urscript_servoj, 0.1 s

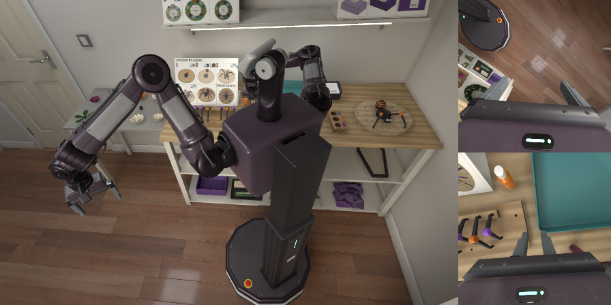R joints 102 41 -114 84 -74 0 -7, 572 -280 122, 13 -13 -98, -65 -76 1, 26. L joints 156 8 93 113 39 51 126, 192 589 319, 0 0 -100, 0 100 0, 110. Torso joints 733. Base. Camera -438 387 1031, 61 -29 -74, -50 -86 -7
servoj([1.7730, 0.7088, -1.9886, 1.4591, -1.2929, 0.0012, -0.1227]) # right
rq_move(195) # right
servoj([2.7174, 0.1420, 1.6316, 1.9691, 0.6885, 0.8822, 2.2020]) # left
rq_move(0) # left
set_torso([0.733])
set_base([0.000, 0.000, 0.0000])

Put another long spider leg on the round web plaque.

servoj([1.7402, 0.5021, -1.9825, 1.2490, -1.2775, 0.0669, -0.1652]) # right
servoj([2.7195, 0.1416, 1.6303, 1.9672, 0.6896, 0.8862, 2.2026]) # left
set_torso([0.732])
set_base([0.000, 0.000, -0.0002])
